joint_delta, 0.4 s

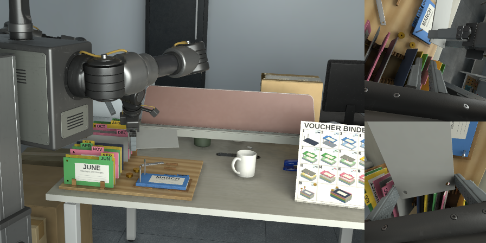R joints 94 16 -108 108 -62 -23 56, 540 -62 935, 36 19 -91, -76 -50 -40, 104. L joints 98 23 -107 82 -47 32 -75, 579 55 1013, -13 -58 -80, -79 -43 44, 14. Torso joints 768. Base. Camera -981 -974 1489, 87 41 -27, 43 -90 3

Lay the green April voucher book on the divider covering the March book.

R493473500369430671527491 L530468470628479334497500 B500500500
